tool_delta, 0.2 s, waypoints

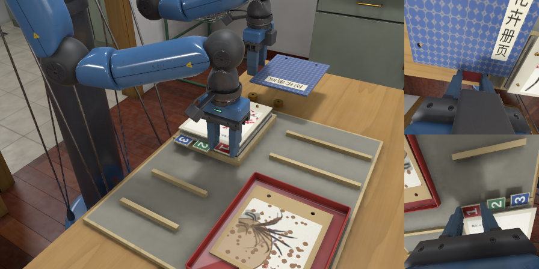R 30 498 622, 0 100 0, -85 0 53, 39. L 137 470 940, 0 100 0, -53 0 -85, 39. Base. Camera 558, -2 60 80, 100 4 0

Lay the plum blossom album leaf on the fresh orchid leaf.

R500500502500500500490 L500500499500500500490 B500500500
